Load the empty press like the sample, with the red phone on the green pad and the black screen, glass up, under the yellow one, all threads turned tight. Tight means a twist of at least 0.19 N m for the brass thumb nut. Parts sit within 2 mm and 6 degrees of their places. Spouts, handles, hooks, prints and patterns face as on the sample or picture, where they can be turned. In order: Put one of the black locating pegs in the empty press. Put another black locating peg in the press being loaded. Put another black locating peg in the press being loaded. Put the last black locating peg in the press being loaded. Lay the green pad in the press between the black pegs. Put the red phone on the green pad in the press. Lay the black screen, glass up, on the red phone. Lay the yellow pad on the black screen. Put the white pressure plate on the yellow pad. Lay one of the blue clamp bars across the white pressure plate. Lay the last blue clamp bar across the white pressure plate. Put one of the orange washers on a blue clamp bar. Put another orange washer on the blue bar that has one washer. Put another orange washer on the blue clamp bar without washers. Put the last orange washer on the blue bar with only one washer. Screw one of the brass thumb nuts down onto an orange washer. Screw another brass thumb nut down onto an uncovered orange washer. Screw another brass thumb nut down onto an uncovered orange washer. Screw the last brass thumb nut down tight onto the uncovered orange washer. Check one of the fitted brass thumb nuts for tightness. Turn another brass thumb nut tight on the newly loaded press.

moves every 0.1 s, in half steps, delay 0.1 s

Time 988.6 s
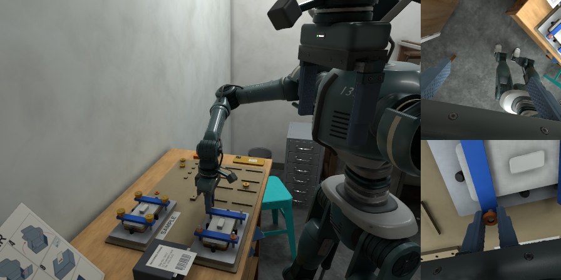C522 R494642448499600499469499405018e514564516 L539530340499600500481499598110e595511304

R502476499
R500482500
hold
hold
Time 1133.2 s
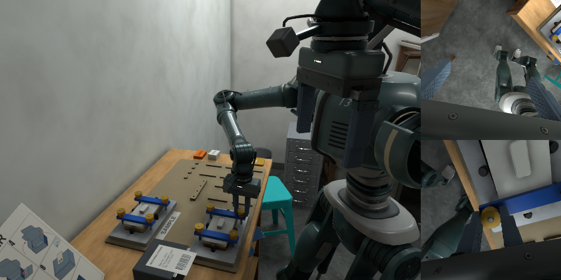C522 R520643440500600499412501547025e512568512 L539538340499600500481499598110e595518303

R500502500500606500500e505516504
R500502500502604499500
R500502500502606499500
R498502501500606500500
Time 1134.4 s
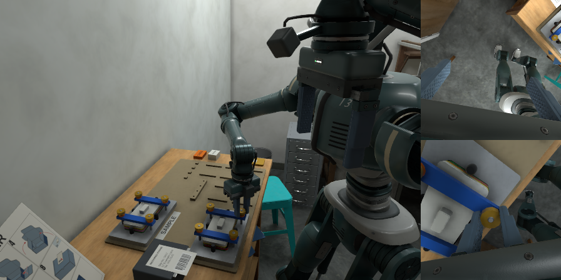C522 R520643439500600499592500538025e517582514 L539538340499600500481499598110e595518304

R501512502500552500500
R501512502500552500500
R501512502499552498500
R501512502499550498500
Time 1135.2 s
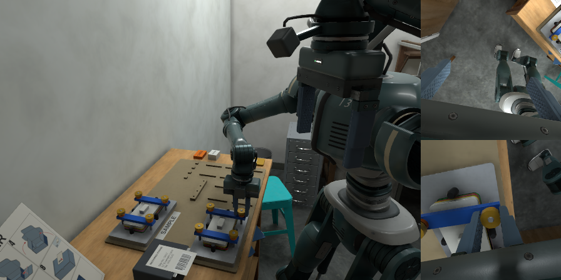C522 R520643440500600499595500468025e519586515 L539538340499600500481499598110e595518304

R501510502499552498500
R501510502499550498500
R501510502499550498500e506510499
R501510502502552499500e504508500
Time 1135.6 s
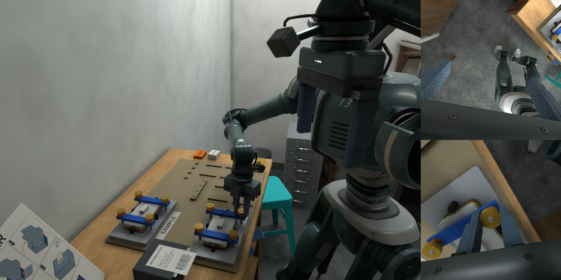C522 R520643440500600499573500432025e521589515 L539538340499600500481499598110e595518304

R501510502502552499500
R500500500500492500500
hold
hold
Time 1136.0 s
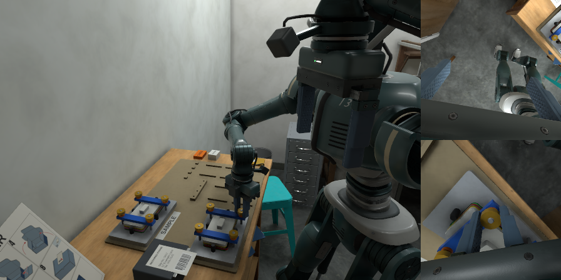C522 R520643440500600500570500429025e521589515 L539538340499600500481499598110e595518303

hold
hold
R499504498500512500500
R499508498500524500500
R500510500500536500500
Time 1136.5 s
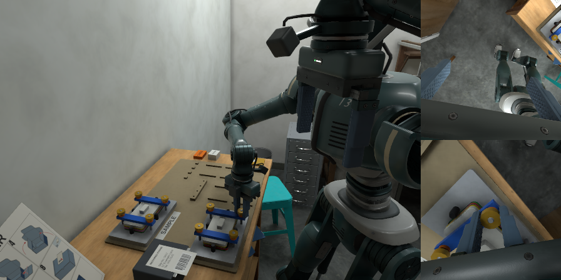C522 R520643440500600500565500424026e521590515 L539538340499600500481499598110e595518304

R500510500499540498500
R500508500499528498504
hold
R500508500500506500500
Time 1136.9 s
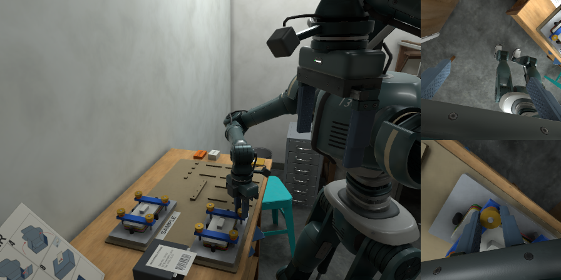C522 R520644440500600499552499414026e522591515 L539538340499600500481499598110e595518303

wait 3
R501504502
R501500502500502500511
hold
hold
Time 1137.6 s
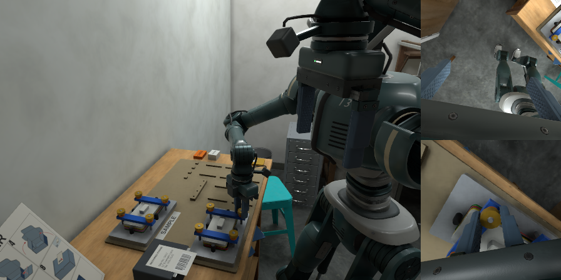C522 R520644440500600500551500414032e522591515 L539538340499600500481499598110e595518303

hold
R499498498
R500488500500488500500
R500474500500472500500
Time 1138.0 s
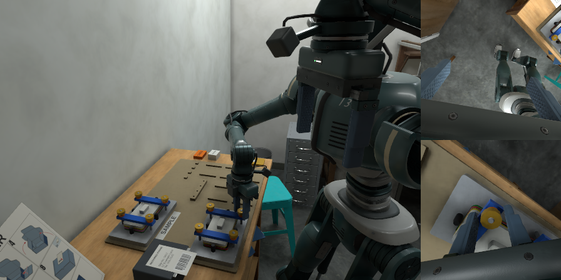C522 R520643440500600499551500414037e522591515 L539538340499600500481499598110e595518303

R497466502500448500500
R489466504500426500500
R474468508500412500500
R459474512500406500500
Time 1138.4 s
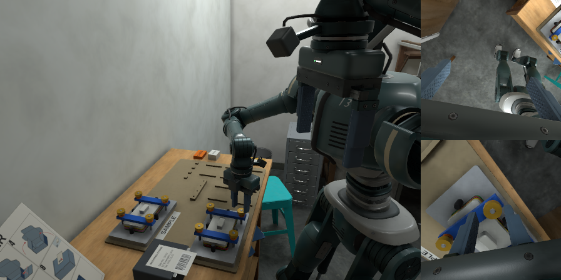C522 R519637440500600499578500437037e519586515 L539538340499600500481499598110e595518303

R444480518501404502500
R434486521501402502500
R431494521502402499500
R435502519502406499500
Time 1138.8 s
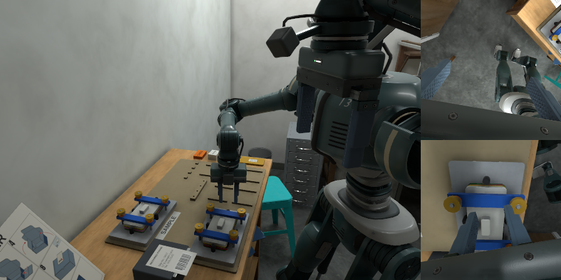C522 R507632444500600499600500503037e517578518 L539538340499600500481499598110e595518303

R445512517500410500500
R460518514498422501500
R474520508500446500500
R488520502501470502500
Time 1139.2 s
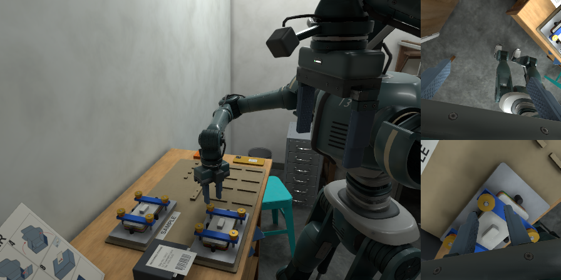C522 R495635447501600499575501566037e517575519 L539538340499600500481499598110e595518303

R496514500
R500506500500496500500
hold
hold
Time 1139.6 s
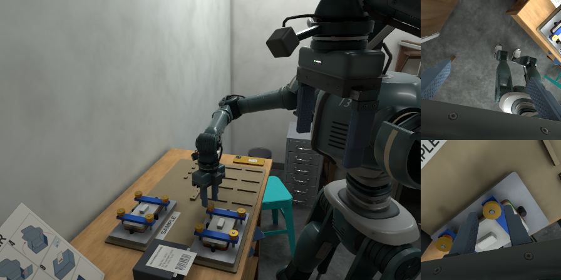C522 R494637448500600499569500572037e517575519 L539538340499600500481499598110e595518303

R500508500
R501518502
R503524501
R502524499
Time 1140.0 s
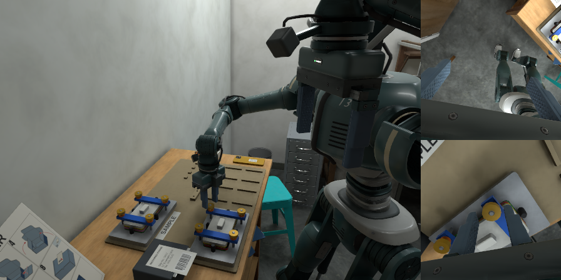C522 R494639448500600499569500573037e517576519 L539538340499600500481499598110e595518303

R500516500
hold
hold
R500500500
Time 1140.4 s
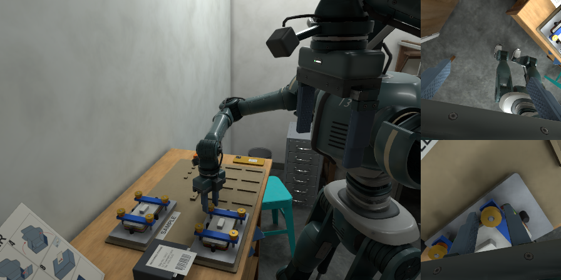C522 R494642448500600499569500573037e517578519 L539538340499600500481499598110e595518303

R500500500500500500482
hold
R500500500500504500500
R500502500498522501500
R500506500498542501500
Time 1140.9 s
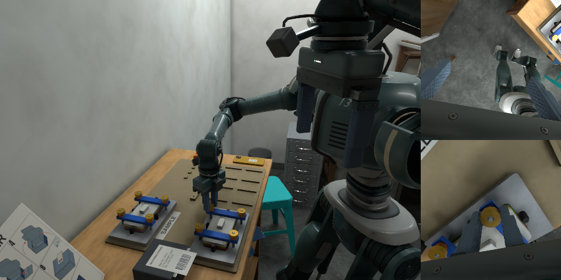C522 R494642448501600499570500572026e517578519 L539538340499600500481499598110e595518303

R500508500500552500493
R500510500500554500500
R500510500500554500500
R500510500499552498500
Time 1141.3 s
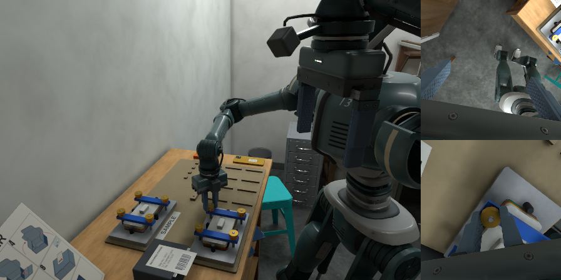C522 R494643448500600499589501545025e518579519 L539538340499600500481499598110e595518303

R500510500499540498500
R500510500500528500500
R500510500500524500500
R500508500500522500500
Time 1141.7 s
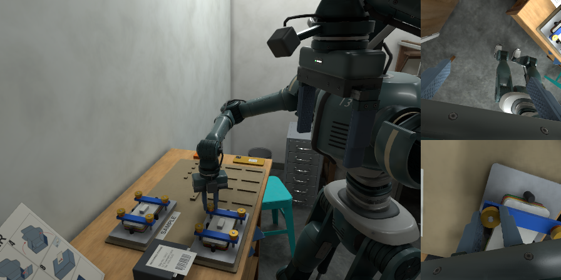C522 R494643448500600499598500518025e519581519 L539538340499600500481499598110e595518303

R500508500500520500500
R500508500499520498500
R500508500499522498500
R500500500500496500500
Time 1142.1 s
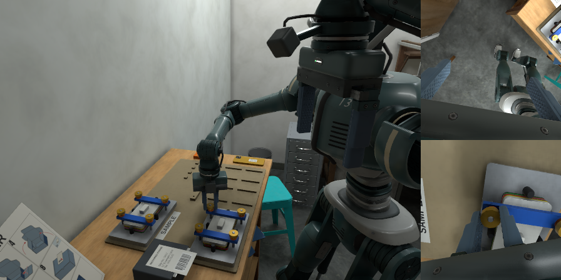C522 R494643448500600499600500506025e519581519 L539538340499600500481499598110e595518303

hold
hold
hold
hold
R500506500500510500500
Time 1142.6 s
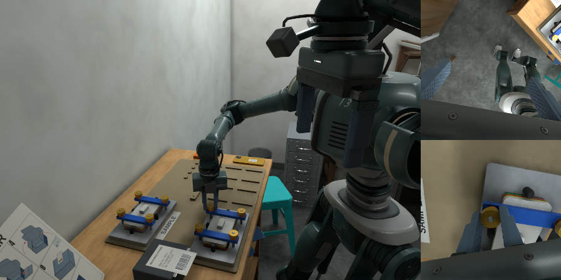C522 R494643448500600499600500508025e519581519 L539538340499600500481499598110e595518303

R500510500500522500500
R500510500500536500500
R500510500500540500500
R500510500500528500500
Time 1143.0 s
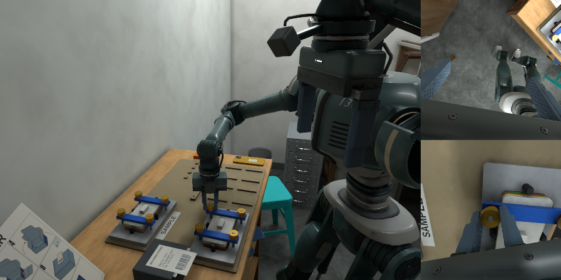C522 R494643448500600499600500493026e519582519 L539538340499600500481499598110e595518303

R499510503500514500500
hold
hold
R499506503
R499502503502504499511
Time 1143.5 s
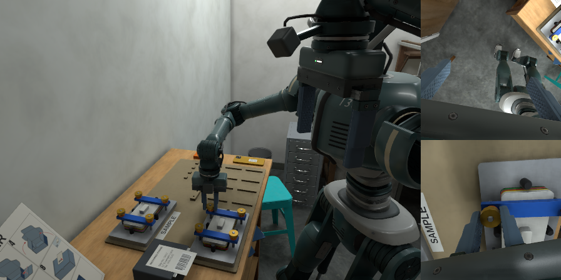C522 R494643447499600499599500486026e519582519 L539538340499600500481499598110e595518303

hold
R501502502500504500500
hold
R500496500500500500500
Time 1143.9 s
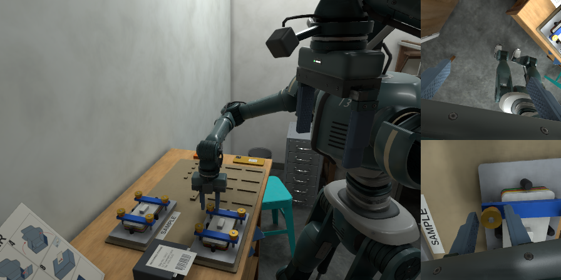C522 R494643448500600499599500484037e519583519 L539538340499600500481499598110e595518303

R498484501500488500500
R499470498500474500500
R496462489500450500500
R492462474500428500500
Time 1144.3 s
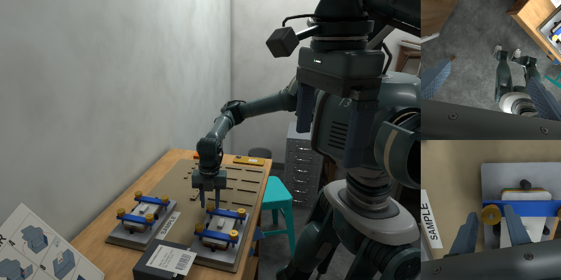C522 R494640448500600499600500493037e519581519 L539538340499600500481499598110e595518303

R485468453502414499500
R480476436503410501500
R477486423501408502500
R475494420500406500500
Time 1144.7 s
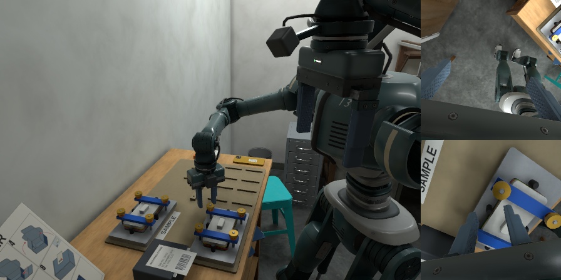C522 R491633439500600499587500550037e513577511 L539538340499600500481500598110e595518303

R478506429500414500500
R485516444500426500500
R490522466501450502500
R494522481500472500500
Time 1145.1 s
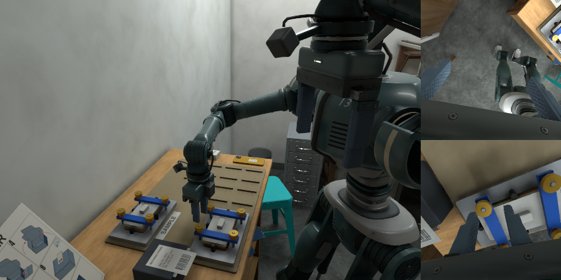C522 R487634423500600499541500591037e509575495 L539538340499600500481500598110e595518303

R498514492500488500500
hold
hold
hold
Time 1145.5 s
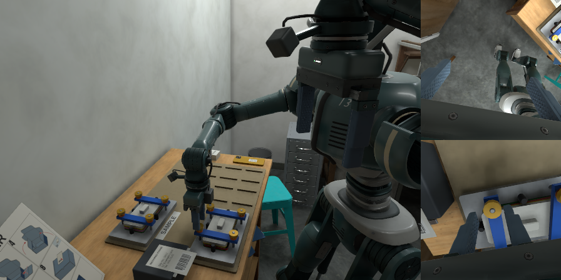C522 R486637421500600500528500596037e509576492 L539538340499600500481499598110e595518303

R499512503498500501500
R498522505
R498528505
R499524503
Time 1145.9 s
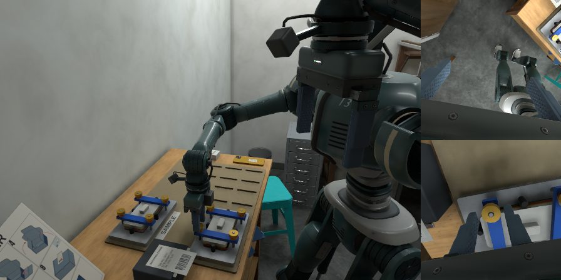C522 R486640422500600499528501596037e509577493 L539538340499600500481499598110e595518303

R500516500
hold
hold
hold
R502500499500500500482
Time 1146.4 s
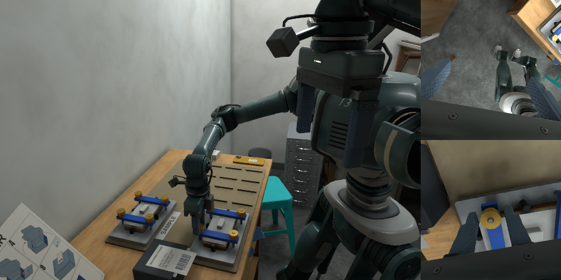C522 R486642422500600499528501596037e509578493 L539538340499600500481499598110e595518303

R500500500500508500500
R500500500499546498500
R500500500499586498500
R500502500500606500500
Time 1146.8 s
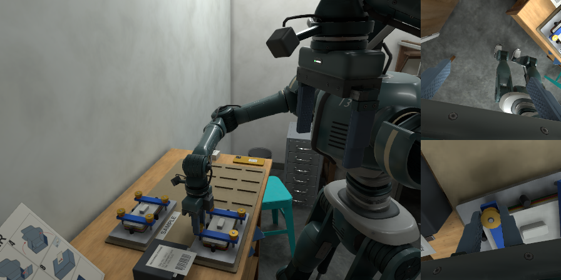C522 R486642422500600499549501587025e510579493 L539538340499600500481499598110e595518303

R500506500500604500500
R500508500500586500500
R500510500500566500500
R499510498498556501500
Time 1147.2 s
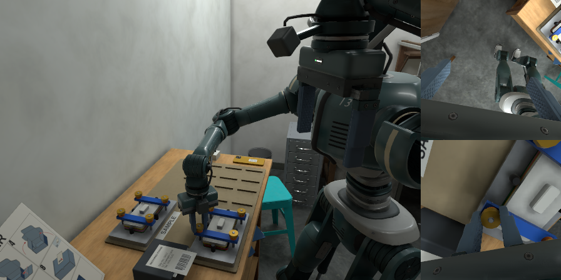C522 R486643422500600499595500531025e511582493 L539538340499600500481499598110e595518303

R499510498498554501500
R499510498497554499500
R499510498497554499500
R499510498500554500500
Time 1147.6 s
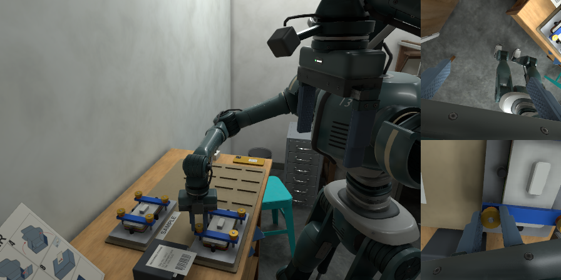C522 R486643422500600499600500497025e511584493 L539538340499600500481499598110e595518303

R499510498500552500500
R499510498500554500500
R499510498500554500500
R499510498500554500500
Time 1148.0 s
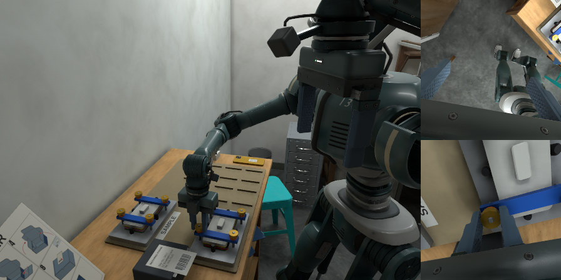C522 R486643422500600499591500458025e512585492 L539538340499600500481499598110e595518303

R499510498498554501500
R499510498498554501500
R499510498499554498500
R499510498499554498500
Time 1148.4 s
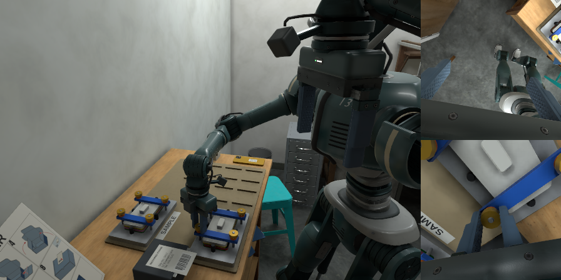C522 R486643422500600499564499423025e513588492 L539538340499600500481499598110e595518303

R499510498500554500500
R497510499498554501500
R497508499498554501500
R497508499500554500500
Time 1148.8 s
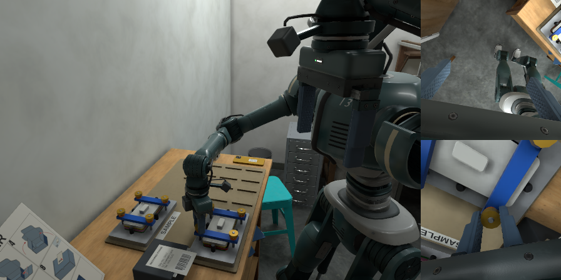C522 R486643422500600499534499406025e514589492 L539538340499600500481499598110e595518303

R497508499500554500500
R497508499500554500500
R497508499497554499500
R497508499497556499500
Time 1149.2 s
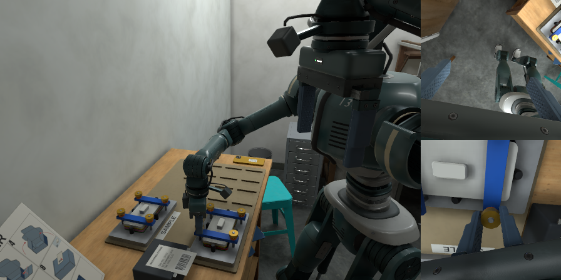C522 R486643422500600499496499400025e515592491 L539538340499600500481499598110e595518303

R497508499500556500500
R497508499500554500500
R497508499500552500500
R497508499500540500500
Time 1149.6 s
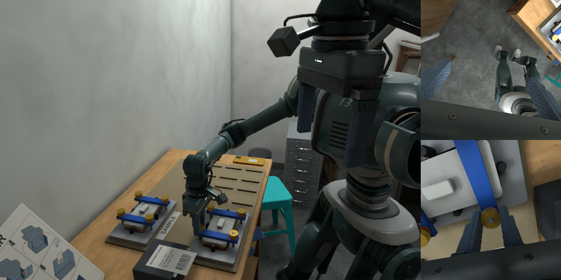C522 R486643422500600499457499410025e516594491 L539538340499600500481499598110e595518303

R497508499498528501500
R497508499498520501500
R497508499500518500500
R500500500500500500500
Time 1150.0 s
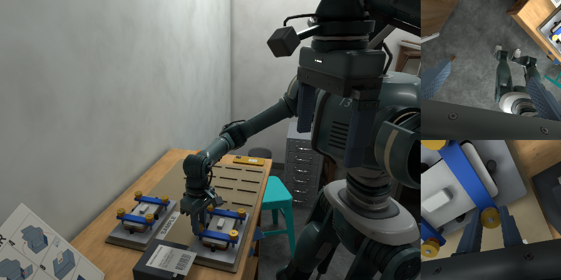C522 R486643422500600499441499419025e517595490 L539538340499600500481499598110e595518303

hold
hold
hold
hold
R499506498500510500500
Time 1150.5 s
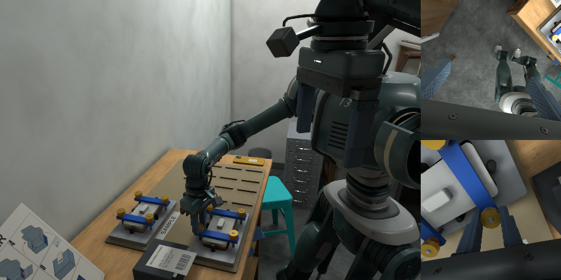C522 R486643422500600499442499418025e517595490 L539538340499600500481499598110e595518303

R499510498500522500500
R499512498500536500500
R500512500498540501500
R500510500497528499500
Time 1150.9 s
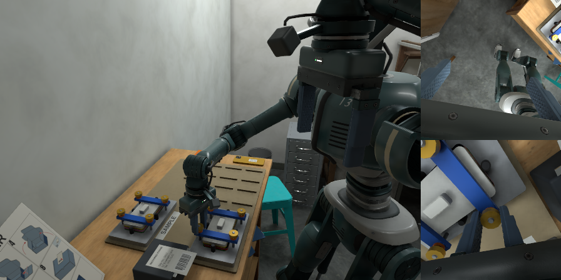C522 R486643422500600499428499430026e518596490 L539538340499600500481499598110e595518303

R500510500499514498500
hold
hold
R500506500
R500502500500504500511
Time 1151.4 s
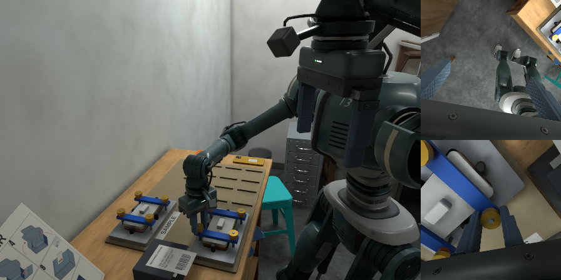C522 R486643422500600499425499434026e518597490 L539538340499600500481499598110e595518303

hold
hold
hold
R500496500
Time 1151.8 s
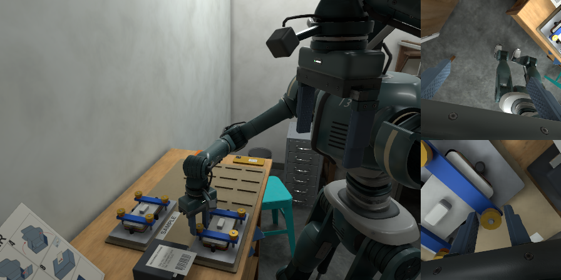C522 R486644422500600499424499435037e518597490 L539538340499600500481499598110e595518303

R498482501
R498462501
R498442508
R495428519e480462518
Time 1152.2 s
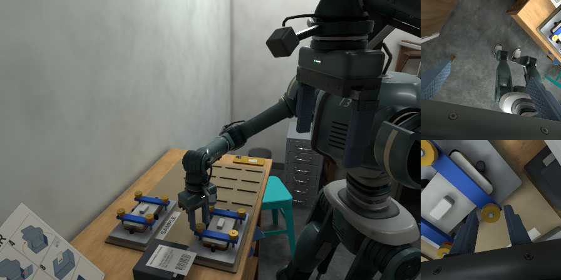C522 R486638422500600499424499435037e517596490 L539538340499600500481499598110e595518303

R491424537e474440540
R490428552e474426556
R489438557e482432558
R489448554e492444551
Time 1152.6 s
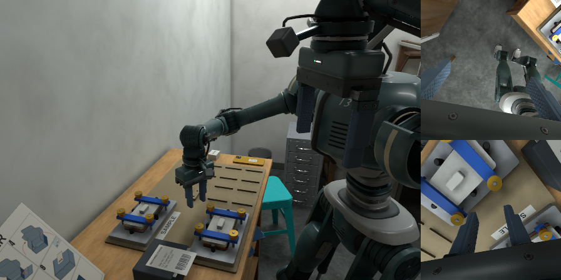C522 R484622431499600499424499435037e512584498 L539538340499600500481499598110e595518303

R492458543e495452540
R494468531e499468526
R497482515e499486510
hold
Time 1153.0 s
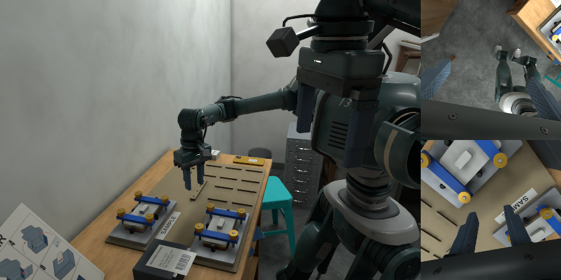C522 R483614439500600499424499435037e511574507 L539538340499600500481499598110e595518303

hold
hold
hold
hold
